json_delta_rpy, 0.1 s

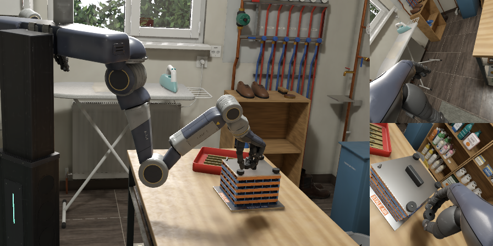R 347 -513 176, 0 -1 -100, 94 -35 0, 19, tips 15 29 124, 24 63 125, 6 64 125, -9 41 57, -21 40 52. L 336 357 364, 0 0 -100, -100 0 0, 96, tips 15 12 123, 21 -106 124, 4 -106 125, -13 -107 122, -28 -104 102. Base. Camera -1060 -1127 746, 82 50 -28, 54 -84 6

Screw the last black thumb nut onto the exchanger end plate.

{"right": {"position": {"x": 19.5, "y": 22.4, "z": 1.2}, "rotation": {"roll": 0.4, "pitch": -0.2, "yaw": 9.5}, "grip": 0.05}}
